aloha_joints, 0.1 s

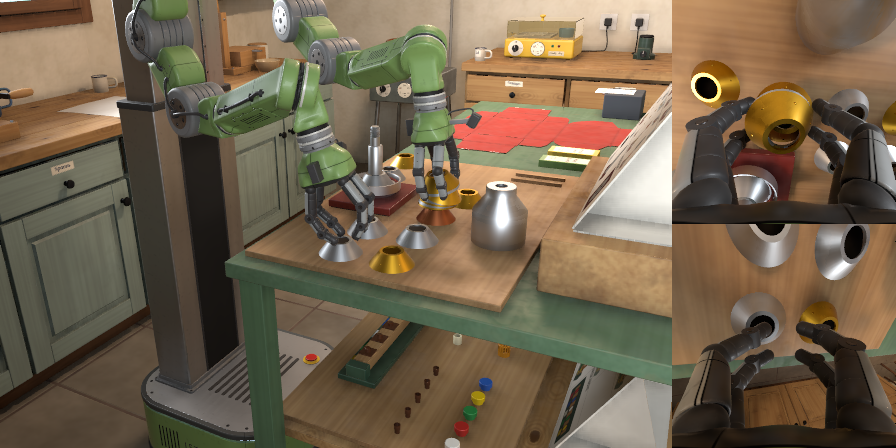R joints 16 -20 46 85 149 116 117, 493 -282 61, 30 5 -95, 94 16 31, 26, tips 18 -21 146, 18 21 147, -18 21 146, -18 -21 147. L joints -29 21 30 55 134 121 -99, 570 -54 79, 15 0 -99, 8 -100 1, 61, tips 19 38 146, 18 -38 147, -18 -38 147, -18 37 147. Torso joints 733. Base. Camera 974 -1160 481, -46 80 -38, 87 49 -3
[-0.507, 0.365, 0.516, 0.959, 2.343, 2.114, -1.724, 0.48, 0.019, 0.038, 0.146, 0.018, -0.038, 0.147, -0.018, -0.038, 0.147, -0.018, 0.037, 0.147, 0.280, -0.341, 0.800, 1.480, 2.599, 2.027, 2.046, 0.21, 0.018, -0.021, 0.146, 0.018, 0.021, 0.147, -0.018, 0.021, 0.146, -0.018, -0.021, 0.147, 0.733, 0.000, 0.000, 0.000]

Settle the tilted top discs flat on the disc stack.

[-0.487, 0.411, 0.501, 0.908, 2.370, 2.140, -1.749, 0.48, 0.019, 0.038, 0.146, 0.018, -0.038, 0.147, -0.018, -0.037, 0.147, -0.018, 0.036, 0.146, 0.281, -0.341, 0.800, 1.480, 2.599, 2.028, 2.046, 0.21, 0.018, -0.021, 0.146, 0.018, 0.021, 0.146, -0.018, 0.020, 0.146, -0.018, -0.021, 0.147, 0.733, 0.000, 0.000, 0.000]
